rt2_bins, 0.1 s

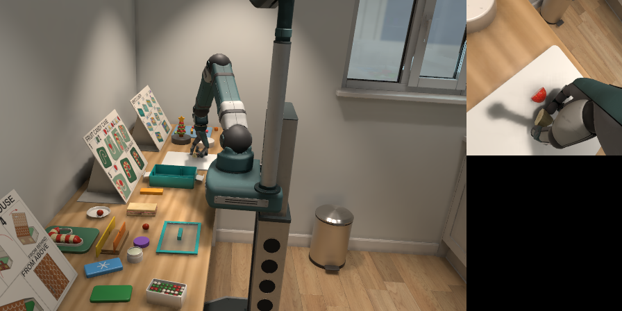R 282 -488 896, 60 8 -80, -79 -11 -60, 2, tips 17 43 123, 16 77 108, 6 44 74. Base. Camera 31 1397 1621, 2 -93 -36, -100 -5 6

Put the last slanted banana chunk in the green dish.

0 128 131 135 128 128 129 255 128 128 128 128 128 128 128 128 128 128 128 128
